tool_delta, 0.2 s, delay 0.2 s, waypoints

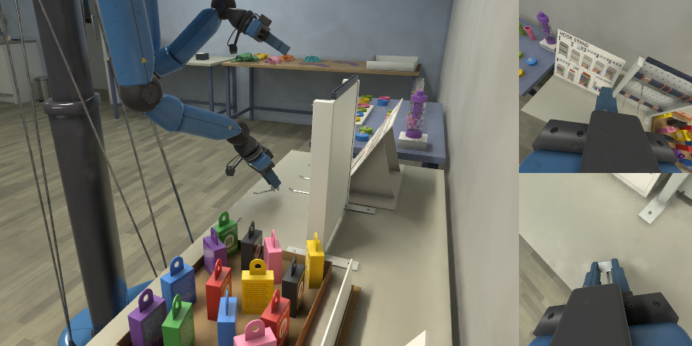R 45 504 1160, 50 82 28, 49 0 -87, 23. L 77 103 1244, 83 54 -14, -13 -7 -99, 0. Base. Camera 1301, 0 38 93, 100 0 0

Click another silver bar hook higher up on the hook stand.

R547541430488498516486 L500500499500499500501 B500500500
